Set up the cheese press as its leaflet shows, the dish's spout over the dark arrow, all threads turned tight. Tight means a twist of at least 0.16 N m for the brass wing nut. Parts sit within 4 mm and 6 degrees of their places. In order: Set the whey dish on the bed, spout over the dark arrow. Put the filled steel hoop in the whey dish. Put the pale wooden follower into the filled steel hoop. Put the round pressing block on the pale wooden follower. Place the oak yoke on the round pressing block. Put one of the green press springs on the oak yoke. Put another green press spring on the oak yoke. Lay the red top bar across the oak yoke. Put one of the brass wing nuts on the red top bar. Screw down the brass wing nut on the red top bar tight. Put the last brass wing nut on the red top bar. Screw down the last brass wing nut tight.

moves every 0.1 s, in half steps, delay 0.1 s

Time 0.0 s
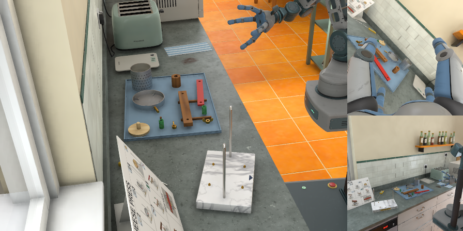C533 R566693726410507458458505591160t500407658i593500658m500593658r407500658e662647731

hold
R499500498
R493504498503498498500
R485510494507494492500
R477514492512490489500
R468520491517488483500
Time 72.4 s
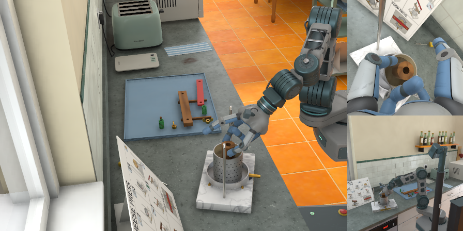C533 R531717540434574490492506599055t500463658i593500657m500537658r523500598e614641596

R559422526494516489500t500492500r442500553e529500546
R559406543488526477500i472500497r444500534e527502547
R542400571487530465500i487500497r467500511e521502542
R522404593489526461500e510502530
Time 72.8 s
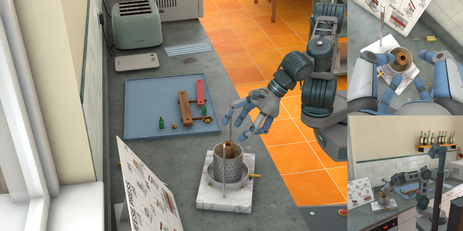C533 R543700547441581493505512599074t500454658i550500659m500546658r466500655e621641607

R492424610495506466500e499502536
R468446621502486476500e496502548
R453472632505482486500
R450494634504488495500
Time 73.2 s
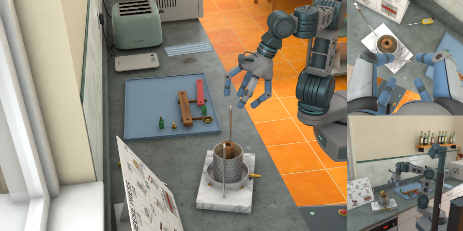C533 R541686570459591492508513599074t500453658i547500658m500547658r454500658e621641617

R449514632502500499500
R448528628498512504500
R449540622496522508500
R450546621494530512500
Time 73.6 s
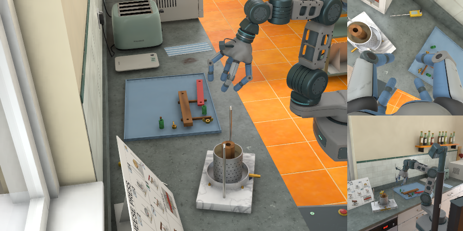C533 R530690597459591493511512599074t500453658i547500658m500547658r454500658e622641630

R455552621495534514500
R458558621494536512500
R459560620494538505500
R458564618492538493500
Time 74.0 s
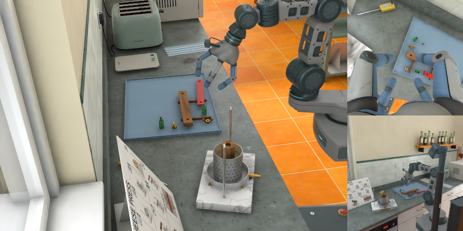C533 R520701623452587501533518593074t500453658i547500658m500547658r454500658e622641635

R456568615491536472500
R455574611490532453500
R460582594488526444500
R469586573488520444500
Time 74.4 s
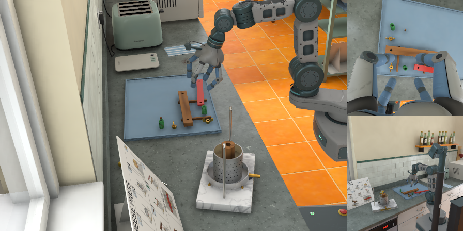C533 R512716647475597504559511580074t500453658i547500658m500547658r454500658e595643639

R483578540493512460500
R494562515497506482500
R501534502
R502510499500500500500
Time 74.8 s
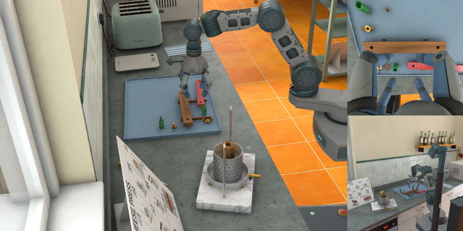C533 R510731654500600500566500575074t500453658i547500658m500547658r454500658e580651643

hold
hold
hold
R487510500
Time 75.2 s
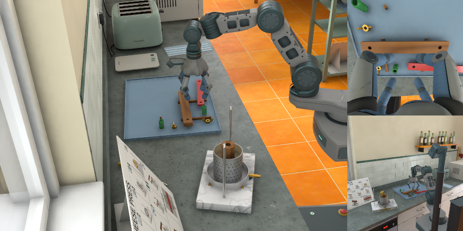C533 R510731654500600500566500575074t500453658i547500658m500547658r454500658e579651643

R472520499
R458530497
R452534496501498502500
R462542496
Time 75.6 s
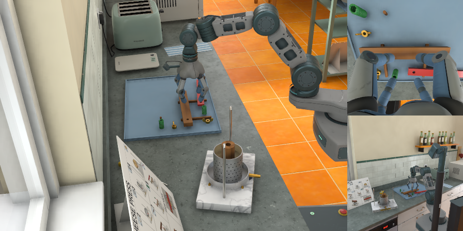C533 R503736654500600500566500575074t500453658i547500658m500547658r454500658e572656642

R474548499
R488542501
R497532500
R500518497
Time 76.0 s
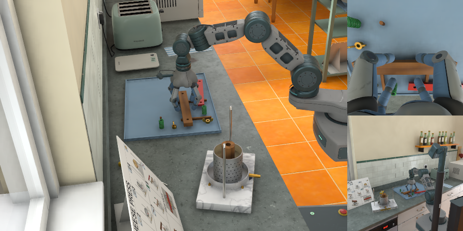C533 R498745654500600501566500575074t500453658i547500658m500547658r454500658e567660642

hold
R500500500
hold
hold
Rt500512500i488500500m500487500r512500500
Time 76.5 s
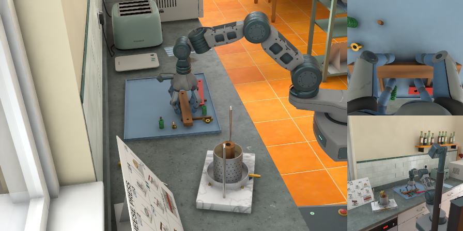C533 R499746653499600501566500575074t500453658i547500658m500547658r454500658e567660642

Rt500504499i493500499m500493499r506500499
Rt500513496i480500494m500479494r521500494
Rt500505500i494500500m500495500r506500500
Rt500509498i487500496m500487496r513500496
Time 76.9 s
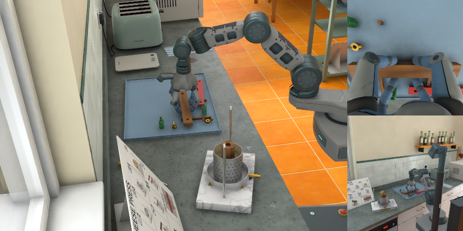C533 R499746653499600501566500575054t500463656i536500656m500536656r465500656e567660642

Rt500518494i473500489m500473489r525500490
Rt500526488i461500479m500461479r537500480
Rt500523490i465500482m500465482r534500483
Rt500520491i467500484m500467483r532500484
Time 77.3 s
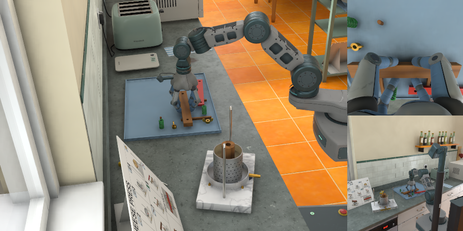C533 R499746653499600501566500575050t500465656i534500656m500534656r466500656e567660642

Rt500520492i468500485m500468484r531500485
Rt500519492
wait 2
R500470497
R502440493500494500500
R511414472500476500500e528474491
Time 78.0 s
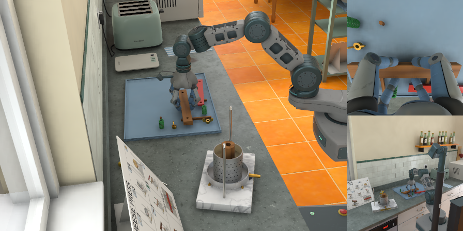C533 R499740653499600501564500576050t500465656i534500656m500534657r466500656e569659642

R522404446500458500500e537468483
R528406424500442500500
R535418409500430500500
R537430403500424500500
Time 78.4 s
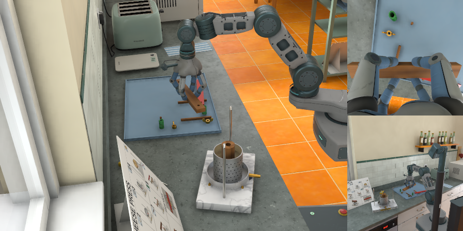C533 R504721638498600500530500595050t500465656i534500656m500534657r466500656e577652636

R540436403500424497500
R539440401500424497500
R538442400502424499500
R539442401500424500500
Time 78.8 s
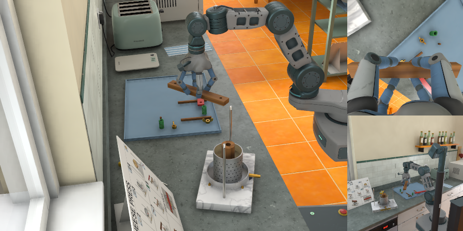C533 R512709618498600500475499597050t500465656i534500656m500534657r466500656e585647629

R539442401500424500500
R536444404502424499500
R536446404502424499500
R536448401502424499500
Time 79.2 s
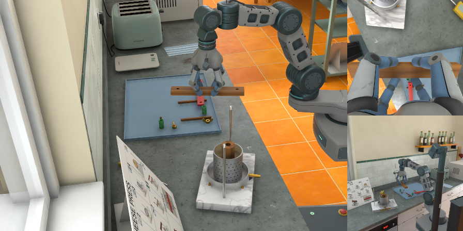C533 R520696597498600500427499568050t500465656i534500656m500534657r466500656e588646621

R539448399502424499500t500519493i469501485r531501485
R539450401502424499500
R536452401500424500500
R537458398500424500500
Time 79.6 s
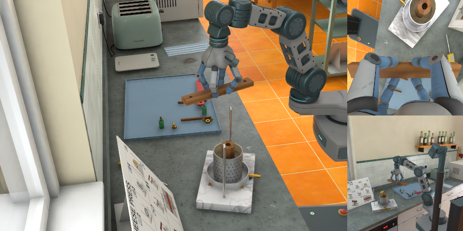C533 R528686576498600500402499519050t500465656i534500656m500534656r466500656e588647610

R535464397502424499500i469501485r530501485
R533474393502424499500i469501485m500469484r530501485
R526486391502428499500i469501486r530501486
R505510396500438500500t500518493i469501486r530501486
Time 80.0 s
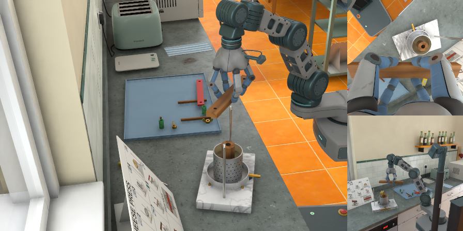C533 R535680554499600500406499465050t500465656i534500656m500534656r466500656e584651593

R482532409500454500500i469501486r530501486e475538412
R468540437500474500500i469501486r530501486e481530434
R470536463i469501485r530501485e487520460
R482520489i469502485r530502485e494510485
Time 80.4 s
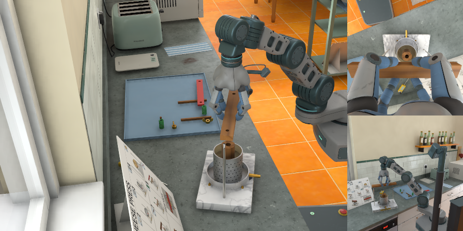C533 R531687539500600500417500445050t500465656i534500656m500534656r466500656e580658578

R493506500i469502485r530502485
Rt500519493i469502485r530502485
Ri469502485m501468484r530502485
R500500500i469502485r530502485
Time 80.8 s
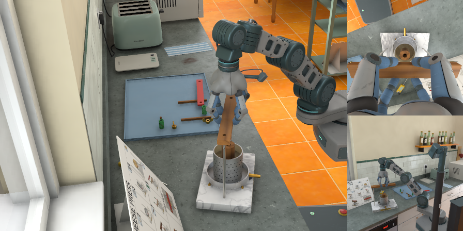C533 R530688539499600500417499445050t500465656i534500656m500534656r466500656e580658578

R500502500i469502485r530502485
R502506499i469502485r530502485
R502508499500498500500i469502485m501469484r530502485
R500510500i469502485r530502485
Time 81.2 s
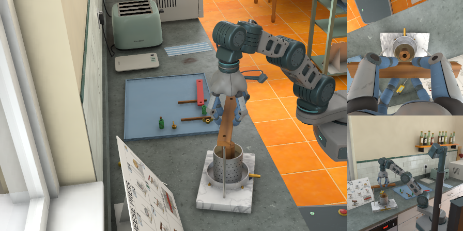C533 R530689539499600500417499445050t500465656i534500656m500534656r466500656e580658579

R500510500i469502486r530502486
R500510500i469502486m501469485r530502486
R500510500t500518493i469502486m501469485r530502486
R500510500i469502486m501469485r530502486
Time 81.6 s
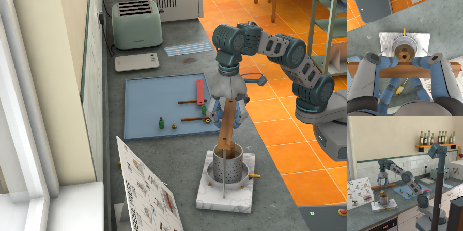C533 R530692538499600500417499444050t500465656i534500656m500534656r466500656e581657580

R500510500i469502486m501469485r530502486
R502510499i469502485r530502485
R501508502i469502485m501469484r530502485
R501504502i469502485m501469484r530502485
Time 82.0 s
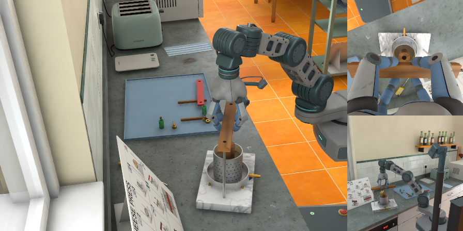C533 R530694538499600500417499444050t500465656i534500656m500534656r466500656e581656582

Ri469502485m501469484r530502485
Ri469502485m501468484r530502485
Rt500519493i469502485m501468484r530502485
R500502500i469502485m501468484r530502485
R500514500i469502485m501468484r530502485
R501530502i469502485m501468484r530502485
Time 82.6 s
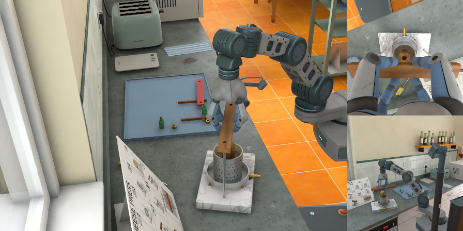C533 R530695538499600500417499444050t500465656i534500656m500534656r466500656e582655582

R501540502i469502485m501469484r530502485
R501546502i469502485m501469485r530502485
R502546499t500518493i469502485m501469484r530502485
R502544499i469503485m501469484r530503485
